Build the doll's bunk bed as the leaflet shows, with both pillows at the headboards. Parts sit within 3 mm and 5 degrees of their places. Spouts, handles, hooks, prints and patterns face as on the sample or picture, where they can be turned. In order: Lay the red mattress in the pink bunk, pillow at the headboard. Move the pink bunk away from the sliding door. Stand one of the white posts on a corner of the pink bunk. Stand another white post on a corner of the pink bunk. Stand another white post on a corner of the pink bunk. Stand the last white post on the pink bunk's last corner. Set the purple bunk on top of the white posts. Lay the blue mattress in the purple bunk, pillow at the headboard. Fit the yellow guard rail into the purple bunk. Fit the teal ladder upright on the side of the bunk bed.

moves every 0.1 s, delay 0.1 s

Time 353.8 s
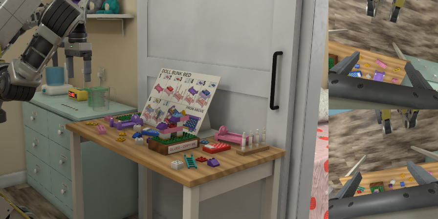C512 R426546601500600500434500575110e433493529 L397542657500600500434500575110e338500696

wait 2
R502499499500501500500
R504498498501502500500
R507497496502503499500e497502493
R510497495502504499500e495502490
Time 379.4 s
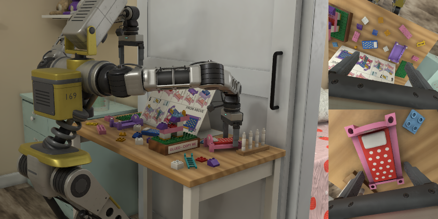C512 R569613640500600500476500597095e540538577 L465542686500600500425500567110e401500718

R503457493500503500460e496484490
R507456485500504500460
R511461476500504501480
R514471467500504501500
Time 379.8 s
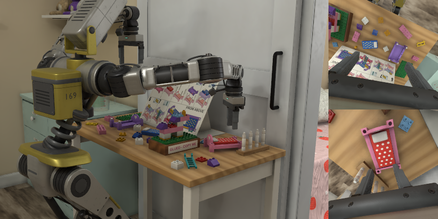C512 R570596637501600500480500598047e539532572 L465542686500600500425500567110e401500718

R517484461500504500500
R516500465500504500500
R510516478
R505522490499501500500
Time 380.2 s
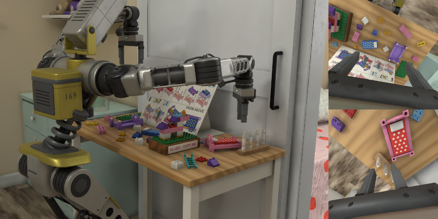C512 R577588622500600501486499599036e536533562 L465542686500600500425500567110e401500718

R502517497
R500510499
hold
hold
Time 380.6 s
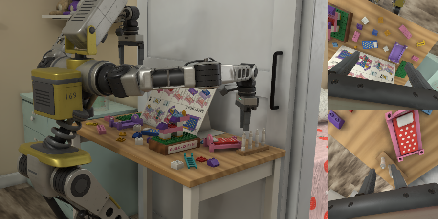C512 R578595619500600500487500599036e536536561 L465542686500600500425500567110e401500718

hold
R500506500
R501512500
R501517500
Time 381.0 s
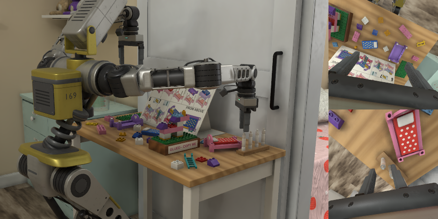C512 R578596619500600500487500599036e536536561 L465542686500600500425500567110e401500718

R501519500
R500518500
R500514500
R500509500500501500500e500499501
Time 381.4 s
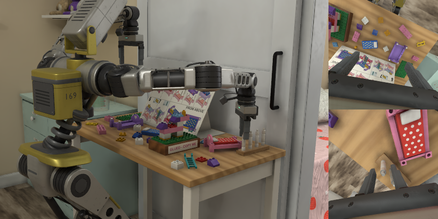C512 R578604619500600500487500599036e537538562 L465542686500600500425500567110e401500718

R500506500e501497503
hold
hold
hold
